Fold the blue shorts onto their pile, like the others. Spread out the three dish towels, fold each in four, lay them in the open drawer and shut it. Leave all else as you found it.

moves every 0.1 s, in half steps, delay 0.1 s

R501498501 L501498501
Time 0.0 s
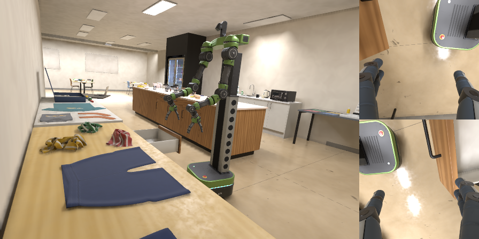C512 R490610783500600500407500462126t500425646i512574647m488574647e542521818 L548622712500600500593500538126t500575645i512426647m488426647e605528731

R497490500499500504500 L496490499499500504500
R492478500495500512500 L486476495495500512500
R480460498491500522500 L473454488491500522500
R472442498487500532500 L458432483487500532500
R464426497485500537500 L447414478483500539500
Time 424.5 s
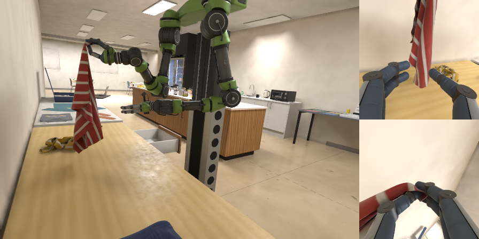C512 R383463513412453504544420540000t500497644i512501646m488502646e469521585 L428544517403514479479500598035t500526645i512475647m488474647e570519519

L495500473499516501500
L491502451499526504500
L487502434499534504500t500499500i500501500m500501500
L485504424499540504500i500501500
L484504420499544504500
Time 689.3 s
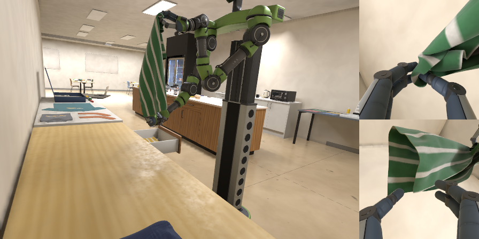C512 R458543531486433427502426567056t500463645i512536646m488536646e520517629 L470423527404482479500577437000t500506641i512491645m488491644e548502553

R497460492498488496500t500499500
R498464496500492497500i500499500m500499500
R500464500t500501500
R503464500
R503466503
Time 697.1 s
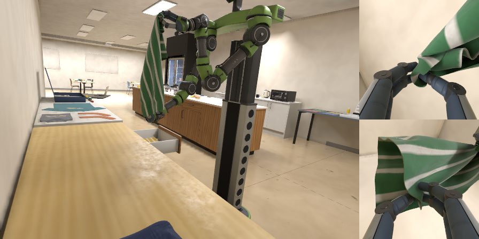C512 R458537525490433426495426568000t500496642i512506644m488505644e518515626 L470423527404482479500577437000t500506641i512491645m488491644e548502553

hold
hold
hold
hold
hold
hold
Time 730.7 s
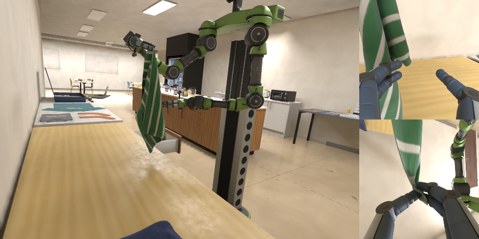C512 R459460539584529455547500588000t500498641i512504644m488505645e484489616 L477542569407509464465510593062t500540645i512461646m488461646e619524558

L486506479490488488500t500498500i500502500m500502500
L487504472491484489500t500495499i500504500m500504500
L489500468491482489500t500499500i500502500m500502500
L490494464491478492500t500496500i500503500m500503500
L488490459491478495500t500501500i500501500m500501500
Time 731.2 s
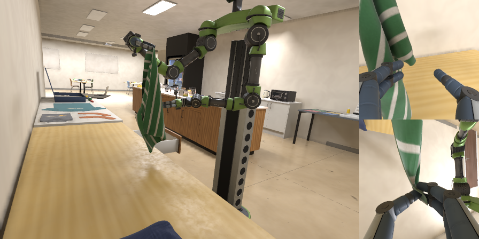C512 R459460539584529455547500588000t500498641i512504644m488505645e484489616 L473543564411514457460520589055t500536645i512464646m488464646e615524559

L481492461493480496500t500501500
L473498464496486496500t500501500
L465500468498490496500
L462502471t500499500i500501500m500501500
L461502472500494497500
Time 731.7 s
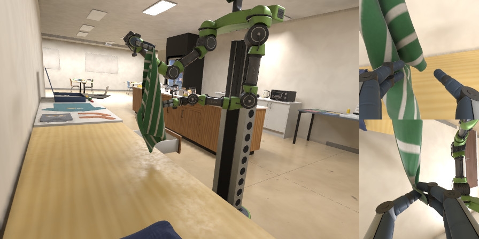C512 R459460539584529455547500588000t500498641i512504644m488505645e484489616 L468543556417515446450525583054t500536645i512465647m488465646e608524560

L464504475498494496500
L466502477498494496500
L471502479
L477502481500496497500
L481502485
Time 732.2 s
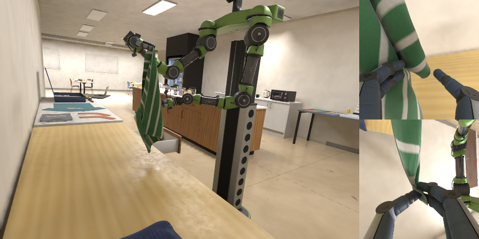C512 R459460539584529455547500588000t500498641i512504644m488505645e484489616 L461544551420516443448527581053t500536645i512465647m488465646e600524561

L488500492
hold
hold
hold
hold
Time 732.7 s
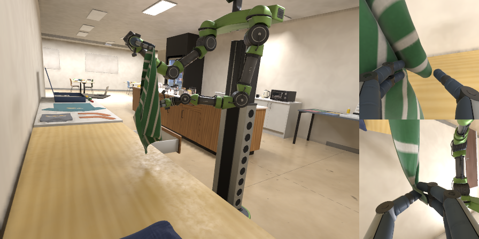C512 R459460539584529455547500588000t500498641i512504644m488505645e484489616 L458544550420517442447527580053t500536645i512465647m488466646e598524561

hold
hold
hold
hold
hold
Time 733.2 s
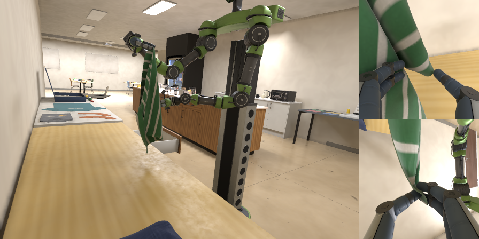C512 R459460539584529455547500588000t500498641i512504644m488505645e484489616 L458544550420517442447527580053t500536645i512465647m488466646e598524561

hold
hold
hold
hold
hold
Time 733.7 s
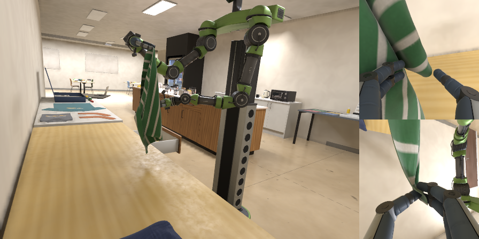C512 R459460539584529455547500588000t500498641i512504644m488505645e484489616 L458544550420517442447527580053t500536645i512465647m488466646e598524561

hold
hold
hold
hold
hold
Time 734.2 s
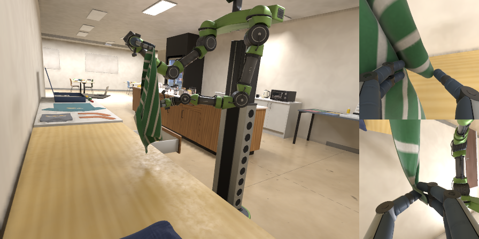C512 R459460539584529455547500588000t500498641i512504644m488505645e484489616 L458544550420517442447527580053t500536645i512465647m488466646e598524561

hold
hold
hold
hold
hold
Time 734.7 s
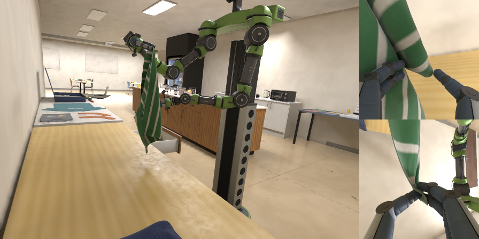C512 R459460539584529455547500588000t500498641i512504644m488505645e484489616 L458544550420517442447527580053t500536645i512465647m488466646e598524561

hold
hold
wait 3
L503500503506494500500t500499500i500501500m500501500
L500500506511488500500t500497500i500503500m500503500
L500500508516484501500t500498500i500502500m500502500
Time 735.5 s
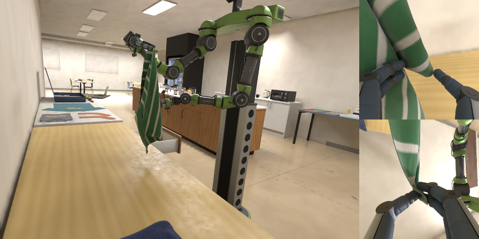C512 R459460539584529455547500588000t500498641i512504644m488505645e484489616 L458544550421518441446526580052t500535645i512466647m488466647e598524561

L499500510517484502500t500495500i500504500m500504500
L500502511517482502500t500499500i500501500m500501500
L500502511519482503500
L500500511519482503500
L499498510519482503500t500499500i500501500m500501500
